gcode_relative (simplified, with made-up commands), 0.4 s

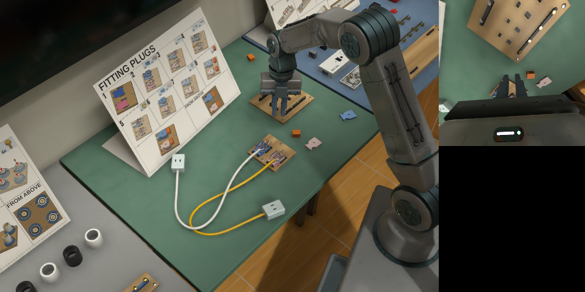R 493 -237 828, -6 14 -99, -91 -42 0, 13. Base. Camera 147 788 1932, 30 -57 -76, -90 -44 -2

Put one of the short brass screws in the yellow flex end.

G91 G1 X-1.1 Y-35.2 Z-11.1 A2.0 B0.8 C-34.5 S13.0
